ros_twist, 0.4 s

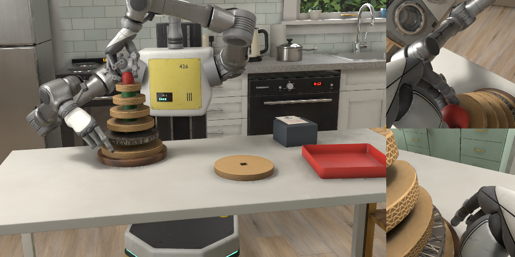R 629 -163 841, -30 49 -82, 87 49 -2, 52, tips 11 4 134, 16 97 135, 7 47 81, -10 43 72. L 562 -97 1050, 4 23 -97, 15 96 23, 30, tips 15 -26 134, 26 -72 135, 6 -74 135, -11 -44 64. Base. Camera 1946 226 1240, -96 -8 -25, -8 100 -2

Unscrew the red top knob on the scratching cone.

right_twist: {linear: {x: 0.000, y: 0.000, z: 0.000}, angular: {x: 0.00, y: 0.00, z: 0.00}}
right_gripper: {position: 0.051}
right_thumb: {thumb_x: 0.000, thumb_y: 0.000, thumb_z: 0.000}
right_index: {index_x: 0.000, index_y: 0.000, index_z: 0.000}
right_middle: {middle_x: 0.000, middle_y: 0.000, middle_z: 0.000}
right_ring: {ring_x: 0.000, ring_y: 0.000, ring_z: 0.000}
left_twist: {linear: {x: 0.004, y: -0.002, z: -0.002}, angular: {x: -0.01, y: -0.01, z: 2.19}}
left_gripper: {position: 0.015}
left_thumb: {thumb_x: -0.005, thumb_y: 0.025, thumb_z: 0.008}
left_index: {index_x: 0.002, index_y: -0.011, index_z: 0.003}
left_middle: {middle_x: 0.002, middle_y: -0.011, middle_z: 0.003}
left_ring: {ring_x: 0.000, ring_y: -0.002, ring_z: -0.007}
cmd_vel: {linear: {x: 0.000, y: 0.000}, angular: {z: 0.000}}
